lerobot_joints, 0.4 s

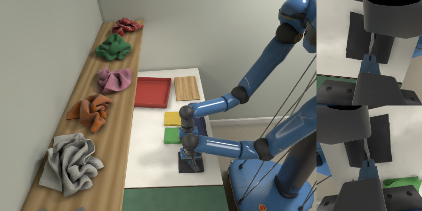R joints -24 31 68 12 -97 -64, 563 46 830, -5 21 -98, 100 0 -5, 2. L joints -4 23 81 13 -106 -83, 563 134 830, -5 -21 -98, -100 1 5, 2. Torso joints 661. Base. Camera 643 807 1855, 6 -73 -68, -100 -1 -8
{"right_j1.pos": -23.5, "right_j2.pos": 31.2, "right_j3.pos": 68.0, "right_j4.pos": 12.3, "right_j5.pos": -97.0, "right_j6.pos": -64.3, "right_grip.pos": 2, "left_j1.pos": -4.2, "left_j2.pos": 23.3, "left_j3.pos": 80.9, "left_j4.pos": 12.5, "left_j5.pos": -105.7, "left_j6.pos": -82.6, "left_grip.pos": 2, "t1.pos": 661.1, "forward.pos": 0.0, "left.pos": 0.0, "turn_left.pos": 0.0}

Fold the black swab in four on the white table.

{"right_j1.pos": -21.9, "right_j2.pos": 34.8, "right_j3.pos": 58.8, "right_j4.pos": 13.9, "right_j5.pos": -91.7, "right_j6.pos": -67.0, "right_grip.pos": 0, "left_j1.pos": -3.9, "left_j2.pos": 29.0, "left_j3.pos": 68.5, "left_j4.pos": 12.9, "left_j5.pos": -102.8, "left_j6.pos": -83.5, "left_grip.pos": 1, "t1.pos": 661.1, "forward.pos": 0.0, "left.pos": 0.0, "turn_left.pos": 0.0}
